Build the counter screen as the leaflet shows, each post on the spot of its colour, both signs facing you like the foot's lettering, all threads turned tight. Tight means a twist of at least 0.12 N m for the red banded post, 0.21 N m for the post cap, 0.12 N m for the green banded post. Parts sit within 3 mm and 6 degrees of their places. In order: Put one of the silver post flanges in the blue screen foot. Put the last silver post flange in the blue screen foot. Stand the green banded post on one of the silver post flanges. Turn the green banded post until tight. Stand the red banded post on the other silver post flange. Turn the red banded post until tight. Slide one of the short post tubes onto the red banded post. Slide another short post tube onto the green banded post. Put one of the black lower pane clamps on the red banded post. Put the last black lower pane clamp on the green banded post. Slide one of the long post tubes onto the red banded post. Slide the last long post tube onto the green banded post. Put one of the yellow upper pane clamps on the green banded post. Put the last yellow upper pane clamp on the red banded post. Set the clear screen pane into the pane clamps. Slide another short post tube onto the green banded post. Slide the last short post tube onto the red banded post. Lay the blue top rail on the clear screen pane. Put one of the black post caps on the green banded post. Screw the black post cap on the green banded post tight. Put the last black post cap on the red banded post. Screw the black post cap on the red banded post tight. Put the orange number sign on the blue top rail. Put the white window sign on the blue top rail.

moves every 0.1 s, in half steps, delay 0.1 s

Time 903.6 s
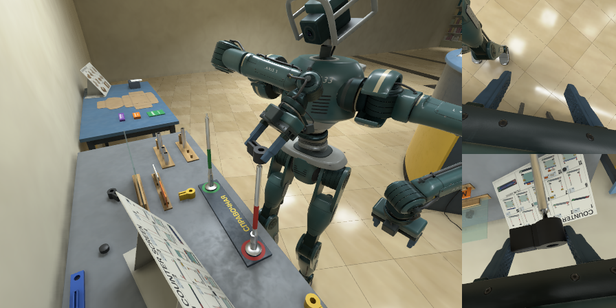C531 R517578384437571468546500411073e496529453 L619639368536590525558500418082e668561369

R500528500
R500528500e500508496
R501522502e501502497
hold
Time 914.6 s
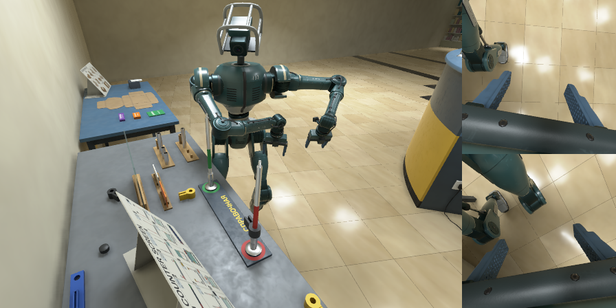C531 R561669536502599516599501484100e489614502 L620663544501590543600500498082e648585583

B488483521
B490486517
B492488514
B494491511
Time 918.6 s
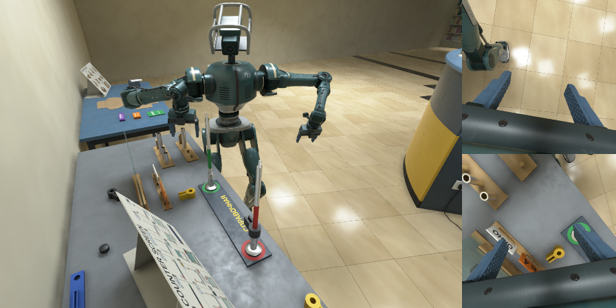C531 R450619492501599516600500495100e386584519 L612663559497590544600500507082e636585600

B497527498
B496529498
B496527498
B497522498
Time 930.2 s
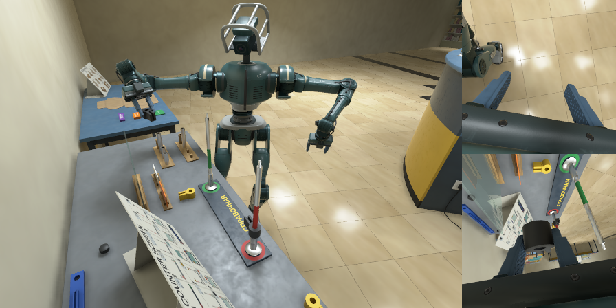C531 R418587477545571446577499564039e388582574 L619663529511590542597500476082e655585561

B507500469
B509501456
B511502446
B512502437
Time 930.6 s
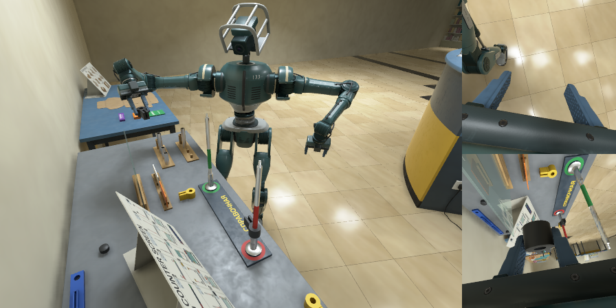C531 R408587483541571443582499557039e386582582 L613663519514590541595500468082e651585548

B514502430
B515502425
B515502423
B515502423
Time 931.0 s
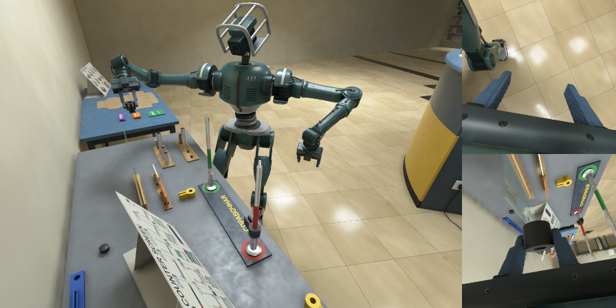C531 R388587502528571435592499539039e387582604 L596663496522590538587500450082e640585517

B515502425
B514502430
B512502437
B511502446
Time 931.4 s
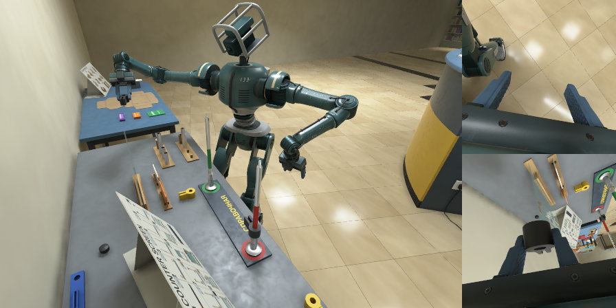C531 R372587528513571431598499518039e393582627 L573663476530590532573500432082e620585487

B509501456
B506501468
B503501481
hold
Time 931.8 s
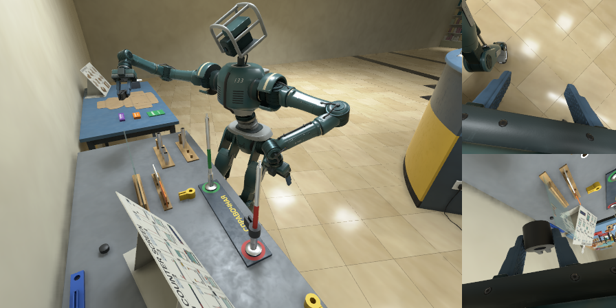C531 R364587545504571430600499505039e399582641 L557663466534590528563500423082e605585470

hold
hold
hold
hold
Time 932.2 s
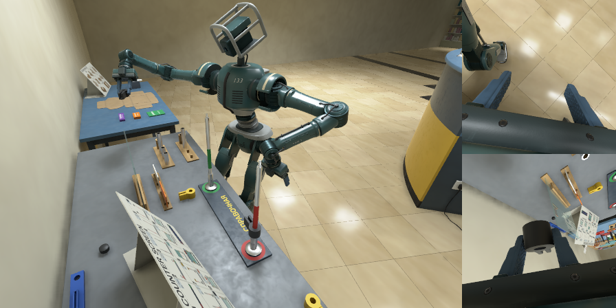C531 R364587546503571430600499504039e400582641 L556663465534590527563500422082e604585469

R500492500e500494500 L500494500e500494500
R500480500e500480500 L500480500e500480500
R500466500e500466500 L500466500e500466500
R500464500e501462502 L500464500e500462500
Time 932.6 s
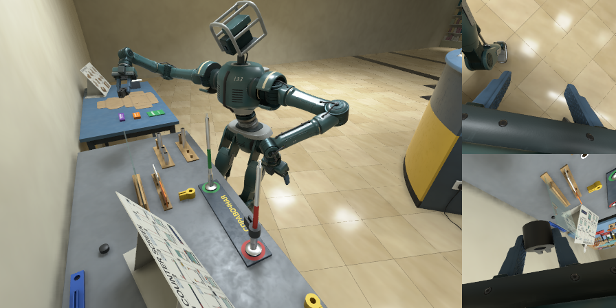C531 R364584546503571430600499504039e400581641 L556660465534590527563500422082e604583469

R500472500e501470502 L500472500e499470498
hold
hold
hold
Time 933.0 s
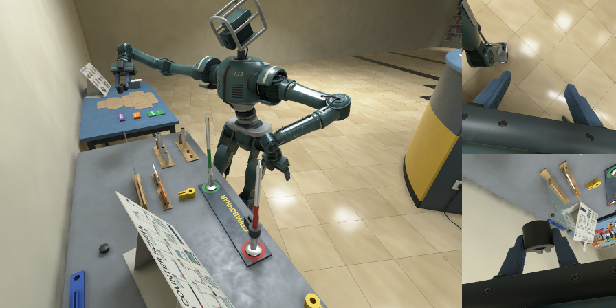C531 R364579546503571430600499503039e400575642 L556656465534590527562500422082e604577469

hold
hold
R534498469500496500500
R568496441500492500500
R585496426500490500500
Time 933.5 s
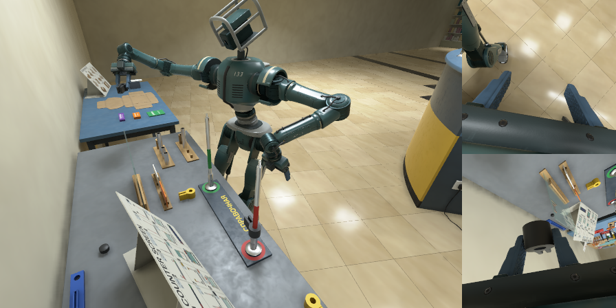C531 R367579544504571430600499504039e399575641 L556656466534590527562500422082e604578469

R583496427500488500500
R581498428500488500500
R581496428500490500500
R583496427500490500500e481500443
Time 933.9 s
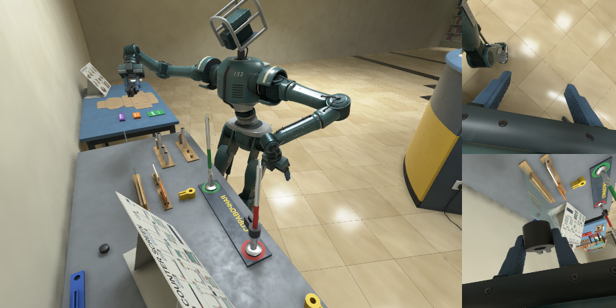C531 R385579529509571431599499513039e395577631 L556656465534590527562500422082e604578469

R583498427500488500500
R581498428498488501500
R581498428497490499500
R581496428499490498500
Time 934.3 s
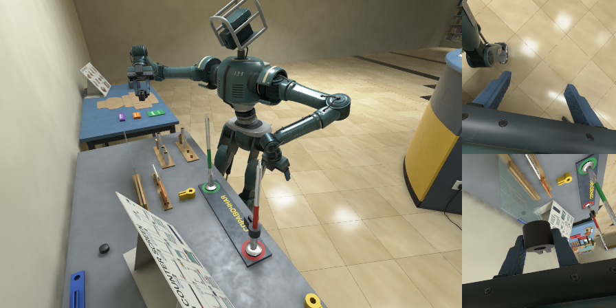C531 R403578513515571432598500521039e391577617 L556656465534590527562500422082e604577469

R581496428500490500500
R581496428500490500500e501488414
R582496430500490500500
R584496429498490501500
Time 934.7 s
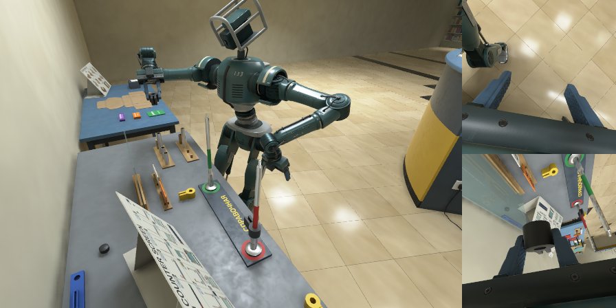C531 R420578498520571433596499528039e390576598 L556656465534590527562500422082e604578469

R583496427497490499500
R581496428499490498500
R582496430500488500500
R582496430498488501500e535482418
